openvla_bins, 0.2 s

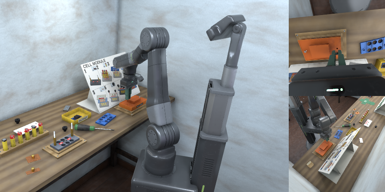R -98 7 1608, -8 91 42, -56 30 -77, 8. Base. Camera 1587, 8 -91 -41

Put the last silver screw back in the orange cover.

127 138 132 128 128 128 0 128 128 128
